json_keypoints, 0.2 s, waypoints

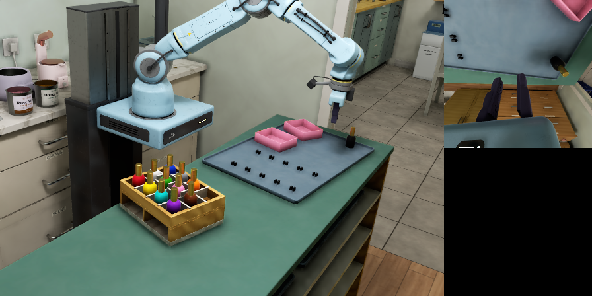R 663 156 1020, 0 0 -100, -25 97 0, 26. Base. Camera 1105 -1252 1524, -47 78 -41, 84 54 7
{"arm": {"points": [663.6, 155.9, 1140.5, 668.9, 133.6, 1020.4, 657.6, 178.0, 1020.5]}, "base": [0.0, 0.0, 0.000]}

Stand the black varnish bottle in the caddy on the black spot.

{"arm": {"points": [675.1, 208.0, 1138.4, 682.5, 186.3, 1018.4, 667.0, 229.5, 1018.5]}}
